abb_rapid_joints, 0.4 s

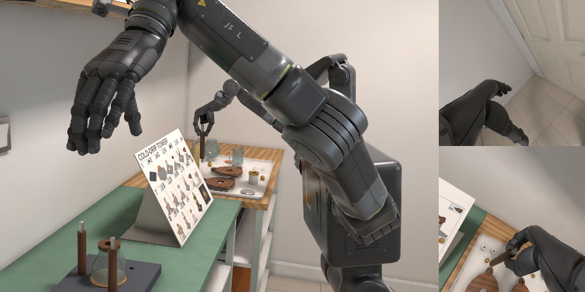R joints 112 97 -72 79 78 -81 3, 379 -695 231, 3 -3 -100, 91 -41 4, 11, tips 15 33 124, 24 60 125, 6 57 125, -10 41 57, -22 40 52. L joints 151 40 -111 50 75 -108 54, 519 480 466, 0 0 -100, -47 -88 0, 96, tips 15 12 123, 21 -106 124, 4 -106 125, -13 -107 122, -28 -104 102. Torso joints 199. Base. Camera 404 1067 597, -5 -97 -23, -100 4 6
T_ROB_R: MoveAbsJ [111.6,96.5,-72.3,79.2,78.2,-81.0,3.5], vmax, fine, tool0;
T_ROB_R: g_MoveTo 10.9;
T_ROB_R: Set_thumb [14.8,32.9,124.0];
T_ROB_R: Set_index [24.0,60.2,125.5];
T_ROB_R: Set_middle [6.1,57.2,124.7];
T_ROB_R: Set_ring [-9.7,41.4,56.8];
T_ROB_R: Set_little [-21.6,40.4,51.6];
T_ROB_L: MoveAbsJ [150.8,39.8,-111.2,49.9,75.0,-108.3,53.8], vmax, fine, tool0;
T_ROB_L: g_MoveTo 96.0;
T_ROB_L: Set_thumb [15.1,12.0,123.1];
T_ROB_L: Set_index [21.1,-105.7,124.2];
T_ROB_L: Set_middle [4.0,-106.2,125.3];
T_ROB_L: Set_ring [-12.5,-106.9,121.5];
T_ROB_L: Set_little [-28.1,-104.4,102.2];
Set_torso [198.7];
Set_base [0.0,0.0,0.0];

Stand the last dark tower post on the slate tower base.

T_ROB_R: MoveAbsJ [120.4,105.6,-74.0,104.2,79.5,-91.3,17.0], vmax, fine, tool0;
T_ROB_R: g_MoveTo 0.0;
T_ROB_R: Set_thumb [17.7,52.8,117.0];
T_ROB_R: Set_index [21.8,48.6,121.4];
T_ROB_R: Set_middle [5.6,49.4,121.1];
T_ROB_R: Set_ring [-9.8,41.5,56.7];
T_ROB_R: Set_little [-21.4,40.7,51.1];
T_ROB_L: MoveAbsJ [150.5,40.0,-111.2,50.3,75.0,-108.2,54.2], vmax, fine, tool0;
Set_torso [200.7];
Set_base [0.2,0.1,0.0];
